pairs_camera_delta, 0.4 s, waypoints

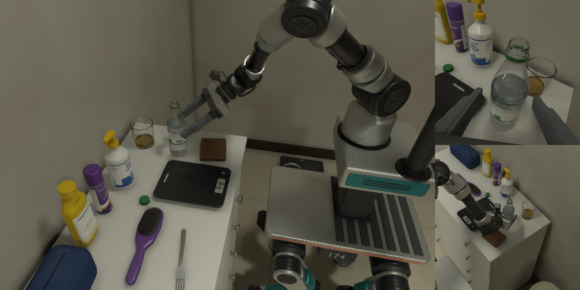R -118 -65 1089, -79 58 21, -26 -62 74, 88. Camera 772, 1 -76 -65

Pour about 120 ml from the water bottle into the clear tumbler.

position x=-33 y=+27 z=+12 rotation rx=+0.1 ry=+0.1 rz=+0.2
